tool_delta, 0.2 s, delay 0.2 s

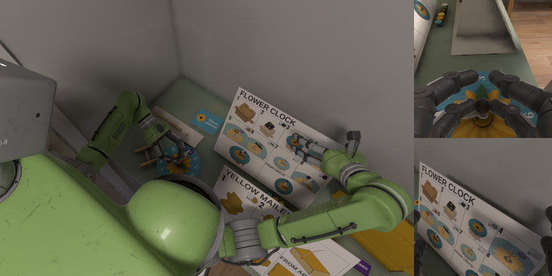R 299 631 329, -3 57 82, 100 0 4, 126, tips 18 -74 147, 18 74 147, -18 74 147, -18 -74 147. L -126 867 395, 61 53 -59, -69 -1 -72, 9, tips 18 12 146, 18 -13 146, -18 -14 147, -18 15 147. Base. Camera 991, -2 88 48, 100 2 0

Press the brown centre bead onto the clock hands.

R500500500i500500500m500500500 L498501501500500500501t500500500i500500500m500515494r500485494 B500500500
